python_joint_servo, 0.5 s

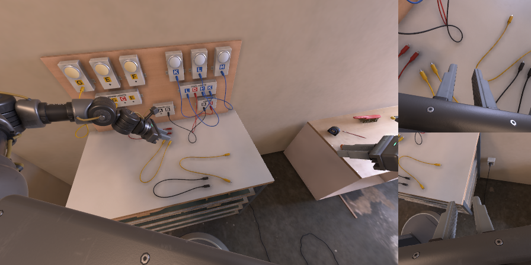R joints 76 82 -72 119 -55 8 82, 486 -389 333, 44 48 -76, 74 -67 1, 25. L joints 78 60 -102 115 -33 -16 84, 529 265 188, 43 -44 -79, -74 -67 -3, 25. Torso joints 873. Base. Head 12 50. Camera 125 17 744, 63 14 -77, 21 -98 0
right.servo_j([1.334, 1.438, -1.252, 2.079, -0.955, 0.138, 1.423])
right.gripper.move(0.025)
left.servo_j([1.365, 1.050, -1.778, 2.005, -0.572, -0.282, 1.466])
left.gripper.move(0.025)
torso.move(0.873)
base.move(0.000, 0.000, 0.000)
head.move(0.215, 0.873)

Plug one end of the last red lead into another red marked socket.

right.servo_j([1.335, 1.438, -1.251, 2.081, -0.957, 0.137, 1.424])
left.servo_j([1.378, 1.068, -1.810, 2.011, -0.582, -0.256, 1.489])
